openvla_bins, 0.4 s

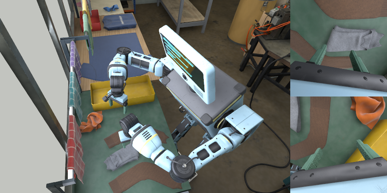R -166 70 1192, -7 72 69, -84 -41 34, 98. L -78 262 1072, -1 66 75, -95 23 -22, 66. Base. Camera 1086, 2 -66 -75

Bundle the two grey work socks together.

128 128 128 128 128 128 226 145 143 155 128 125 125 123 128 128 128
